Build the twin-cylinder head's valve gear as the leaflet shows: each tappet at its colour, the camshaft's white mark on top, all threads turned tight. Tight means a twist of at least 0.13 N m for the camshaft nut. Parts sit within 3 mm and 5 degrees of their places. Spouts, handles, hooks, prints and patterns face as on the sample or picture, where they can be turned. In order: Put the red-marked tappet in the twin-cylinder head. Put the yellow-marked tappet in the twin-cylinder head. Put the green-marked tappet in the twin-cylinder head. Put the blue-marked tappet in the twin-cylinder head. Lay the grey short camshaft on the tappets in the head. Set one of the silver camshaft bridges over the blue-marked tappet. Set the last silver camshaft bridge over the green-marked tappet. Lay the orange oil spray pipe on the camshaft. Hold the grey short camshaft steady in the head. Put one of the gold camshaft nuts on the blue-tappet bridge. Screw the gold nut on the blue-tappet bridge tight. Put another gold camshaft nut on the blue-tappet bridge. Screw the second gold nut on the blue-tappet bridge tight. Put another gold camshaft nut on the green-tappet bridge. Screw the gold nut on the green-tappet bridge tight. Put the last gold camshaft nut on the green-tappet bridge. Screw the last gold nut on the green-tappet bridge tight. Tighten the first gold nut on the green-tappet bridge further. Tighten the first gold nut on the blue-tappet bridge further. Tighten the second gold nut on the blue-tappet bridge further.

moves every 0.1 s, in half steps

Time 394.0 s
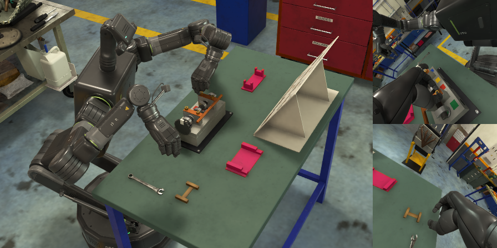C542 R463767519500600500573500432010t515529625i515565626m506544574r490540566l479539559e385753496 L489781617499600499569501572003t519466624i516441625m507456563r490458556l478458551e491763701

L500490502t499502500i499497500
L498482504t500503500i500496500e498484496
L498476504t499503500m500500502r500500502l500501501e496478500
L498478502t498503500i500497500m500502504e499484494
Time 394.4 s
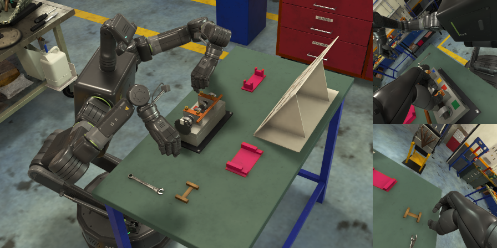C542 R463766519500600500573500432010t515529625i515565626m506544574r490540566l479539559e385752496 L489778617500600500569500572008t518469624i516437625m507456564r490458557l478459552e490760701

L498486502t497502500i499498500m499501507r500501506l501502505
Lm499500504r500501504l501501503
L500496504m500500503l501502504
Lt499501500m500500502r500500502l501501503
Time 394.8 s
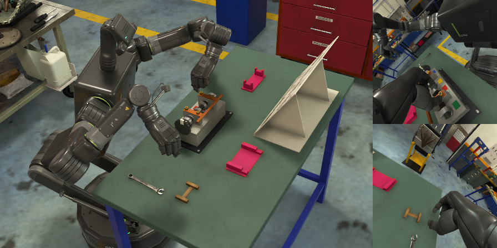C542 R463767519500600500573500432010t515529625i515565626m506544574r490540566l479539559e385752496 L489777617500600500569500572010t516471624i515435625m506457569r490459562l478461556e490760700

hold
Lm500500502r500500502
Lt500501500i500499500m500500502l500500501
Lt499507501i499490502
Lt499521502i499476502m500499502r500500501
Lt500533500i500469500r500501501
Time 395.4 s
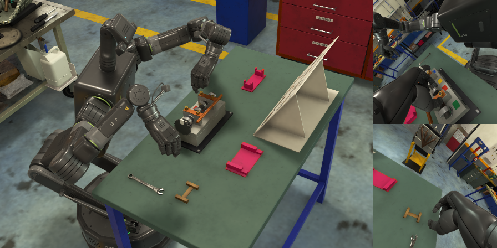C542 R463767519500600500573500432010t515529625i515565626m506544574r490540566l479539559e385752496 L489777617500600500569500572023t514479626i514424627m506457572r490459564l478462558e490760700

Lt501533497i501470496m500499502l500499501
Li501482496r500501501
Lr500500501
hold
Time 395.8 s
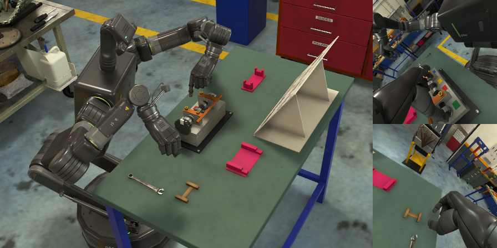C542 R463767519500600500573500432010t515529625i515565626m506544574r490540566l479539559e385752496 L489777617500600500569500572070t515511623i515395624m506456574r490460565l478461559e490760700

hold
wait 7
L498488502500498500500t500491502i500509502
L498478502500494500500t500485502i500515502
L500480502500480500500t500484499i500516497
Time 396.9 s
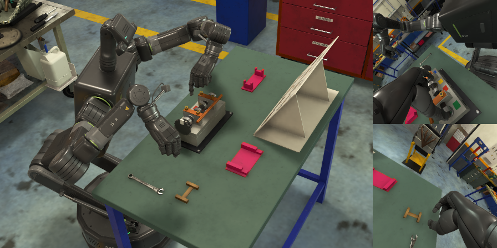C542 R463767519500600500573500432010t515529625i515565626m506544574r490540566l479539559e385752496 L489775617500600500567500574060t515504624i515403625m506456574r490460566l478461559e490758700

L500488504500462500500t500488493i500512492
L500494504500450500500t500490487i500511485
L500498504500444498500t500490485i501511486e484484543
L500502502500440498500t501490489i502510491
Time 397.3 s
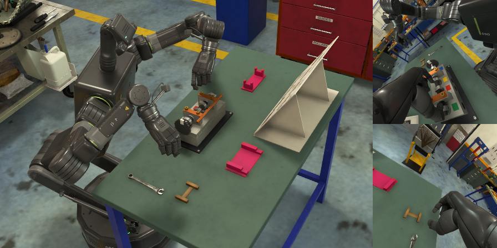C542 R463766519500600500573500432010t515529625i515565626m506544574r490540566l479539559e385752496 L489774617500600500539500592034t516488613i515421611m506456574r490460566l478461559e488756707

L500502502498440500500t501487494i501510497
L500502502498444500500i501506499e481476532
L500504504500450500500t500496499i500505500
L500508504500458500500t501495500i501504500
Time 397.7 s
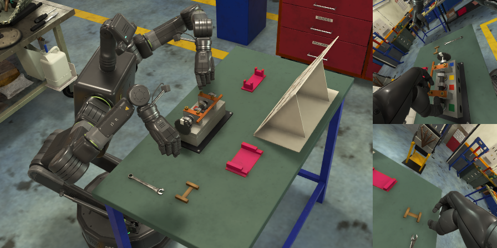C542 R463767519500600500573500432010t515529625i515565626m506544574r490540566l479539559e385752496 L490775617500600500500500600018t517476607i517430608m506456574r490460566l478461559e484751714

L500510502500468500500t500503499i501502499
L500510502500482500500t500504500i500502500
L498510502t500499500
L498508504
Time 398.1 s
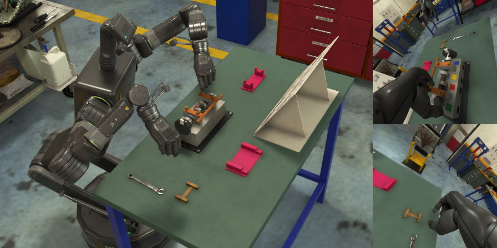C542 R463767519500600500573500432010t515529625i515565626m506544574r490540566l479539559e385752496 L490777617500600500484500599018t517478607i517433608m506456574r490460566l478461559e483750716

L498504504t500495500
L498502502t500499499i500502499
Lt500497498i501505498m500500498r500500498l501500499
Lt500500499i500501500m500501500r500500501l501500500
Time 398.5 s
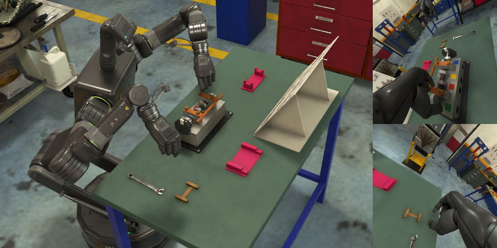C542 R463767519500600500573500432010t515529625i515565626m506544574r490540566l479539559e385752496 L490778617500600500484500599012t517473606i518435607m507456574r490460566l478461559e483751716

Lt501499501i500499501r500500501
Lm500500501r500500501
Lt500500501
Li500499500
hold
L500500504
L500506504498494500500
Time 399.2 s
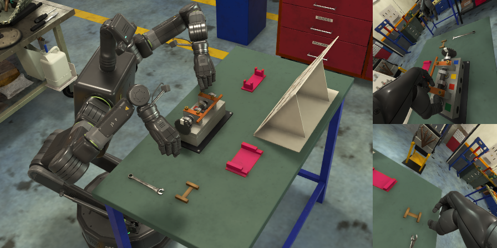C542 R463767519500600500573500432010t515529625i515565626m506544574r490540566l479539559e385752496 L490779617500600500484500599012t517472607i518434608m507456574r490460566l479461559e483751716

L500514502498490500500
L498520502500486500500
L500524504500484500500e495496506
L500520504
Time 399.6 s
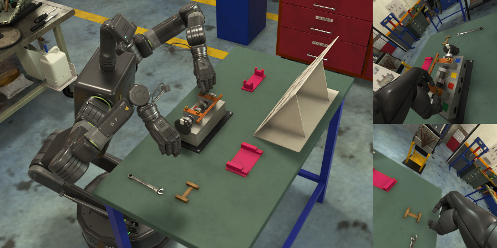C542 R463766519500600500573500432010t515529625i515565626m506544574r490540566l479539559e385752496 L490783617500600500474500597012t517472607i518434608m507456574r490460566l479461559e482751717

L500516504500496500500
L498514502
L498510502
L500504502
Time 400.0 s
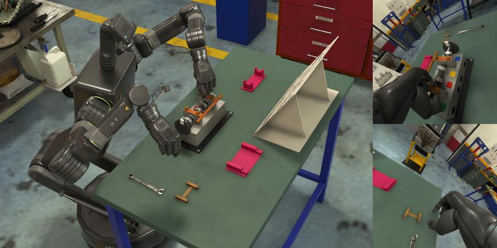C542 R463767519500600500573500432010t515529625i515565626m506544574r490540566l479539559e385752496 L490786617500600500474500596012t517472607i518434608m507456574r490460566l479461559e482752718

L500500502
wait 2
Lt500495500i500505500
hold
Li500505500
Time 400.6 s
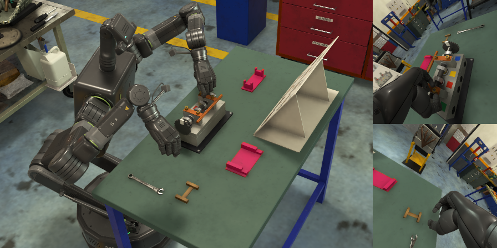C542 R463767519500600500573500432010t515529625i515565626m506544574r490540566l479539559e385752496 L490786617500600500474500596007t517469607i518437608m507456574r490460566l479461559e482752718

Lt500498500i501505500
Li501505500
Lt500498500i501505500
Lt500497499i500500499
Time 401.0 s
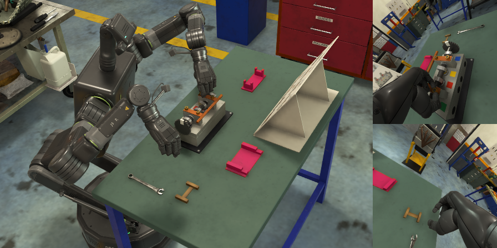C542 R463767519500600500573500432010t515529625i515565626m506544574r490540566l479539559e385752496 L490786617500600500474500596002t517466607i519442609m507456574r490460566l479461559e482752718

Lt500496499
Lt501493496i501509495m500500499r500500499l500500499
Lt502486491i503518490m500500497r500500497l500500497
L498498502t503480486i505523484
Lm500500497r500500497
